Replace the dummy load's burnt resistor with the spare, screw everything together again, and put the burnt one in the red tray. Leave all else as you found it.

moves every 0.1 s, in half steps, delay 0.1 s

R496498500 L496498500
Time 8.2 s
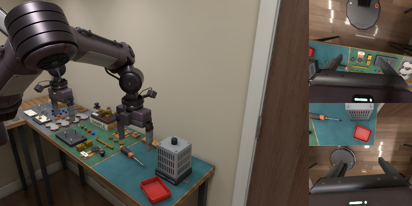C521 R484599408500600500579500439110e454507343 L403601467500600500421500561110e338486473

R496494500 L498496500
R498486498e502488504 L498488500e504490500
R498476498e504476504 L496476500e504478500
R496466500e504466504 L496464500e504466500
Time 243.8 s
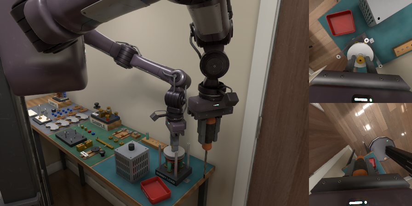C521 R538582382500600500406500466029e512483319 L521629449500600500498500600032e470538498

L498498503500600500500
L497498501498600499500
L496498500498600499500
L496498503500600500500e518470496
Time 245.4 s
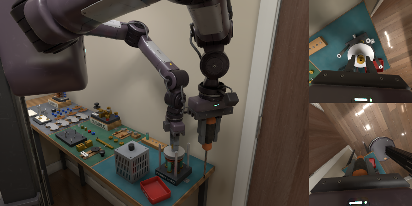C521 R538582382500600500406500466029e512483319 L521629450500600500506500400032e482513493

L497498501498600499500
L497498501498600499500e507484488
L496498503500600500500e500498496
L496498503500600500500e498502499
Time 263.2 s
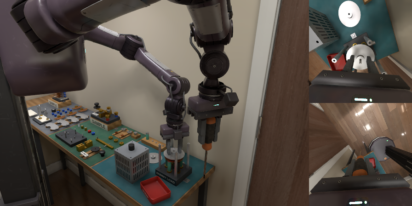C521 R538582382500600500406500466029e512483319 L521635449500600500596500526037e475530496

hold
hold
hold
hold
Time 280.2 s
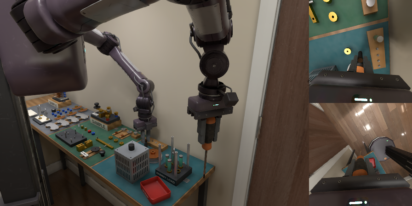C521 R538582382500600500406500466029e512483319 L489650498500600500587500550027e442529528

L498486499
L499464497e500478509
L500458500500488500503
L500470504500464500500
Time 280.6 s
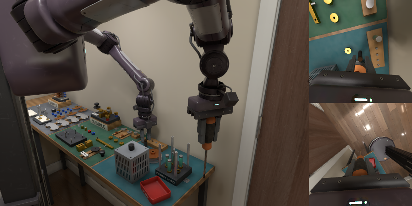C521 R538581382500600500406500466029e512483319 L489646498500600500586500551030e441526530

L498484512501440498500
L499490522500422496500
L499494534500412496500
L501498544500406496500e479504504
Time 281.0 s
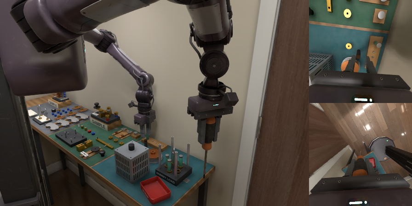C521 R538582382500600500406500466029e512483319 L489642502502600501551498586030e435527532

L502502549499406493500e481502505
L503504548499408493500
L500504541499414493500
L499504531499426493500
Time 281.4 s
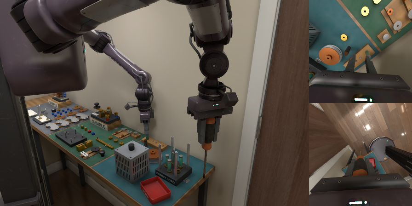C521 R538582382500600500406500466029e512483319 L490643513505600503482498598030e430528533

L499504522498444495500
L501504514497464496500
L500502509499482497500
L498500503500494500500
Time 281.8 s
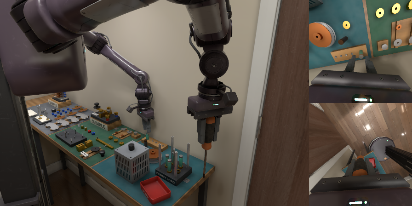C521 R538581382500600500406500466029e512483319 L490644517507600504447500585030e428529533

L498500499500498500500
L498498499
hold
L498506499
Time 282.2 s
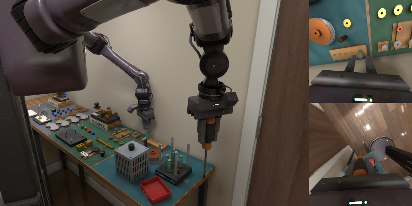C521 R538582382500600500406500466029e512483319 L490644518507600504445500584030e427529533

L498520499
L497526496
L497524496
L498516499
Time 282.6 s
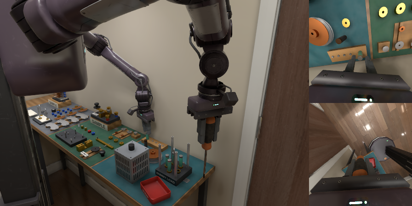C521 R538582382500600500406500466029e512483319 L490649518507600504446500584030e429532531

hold
L498500499500502500470
L497498498
hold
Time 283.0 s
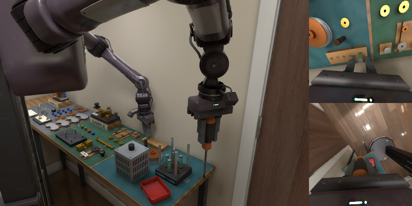C521 R538582382500600500406500466029e512483319 L490651518507600504446500584030e429533531

hold
hold
hold
L498486499e505490503
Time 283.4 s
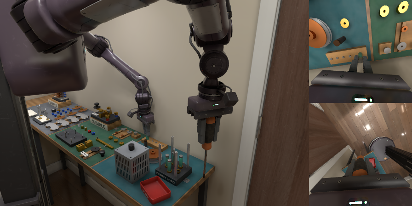C521 R538582382500600500406500466029e512483319 L490650518507600504446500584015e429532531

L498462499
L503446490
L508442477498504499500
L517440457498520499500
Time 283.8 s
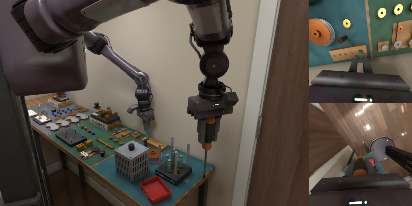C521 R538582382500600500406500466029e512483319 L491642516508600504447501585015e427528534

L528440438497542501500
L534440423497552501500
L537442417498550499500e546488491
L538444416497548498500
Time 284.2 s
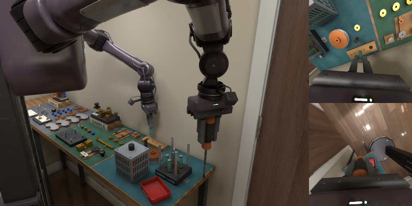C521 R538582382500600500406500466029e512483319 L497629502509600500475503597015e434525533

L536448415495544497500
L535450412495542497500
L537452413495542497500
L538454411496542495500e565492470
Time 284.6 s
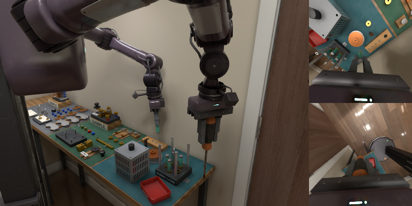C521 R538582382500600500406500466029e512483319 L506617483509599493510506599015e445524529

L541458410497544494500
L542464409497546494500
L541470406495548493500
L539482409496554491500
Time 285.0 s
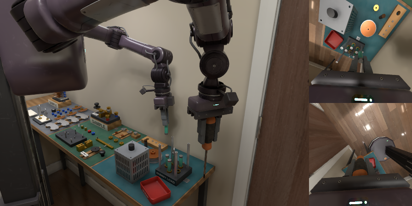C521 R538582382500600500406500466029e512483319 L516609462510599487544508590015e459523521

L537498413498560487500
L527522430501562487500e547500453
L517546457502558488500
L509568480501540489500
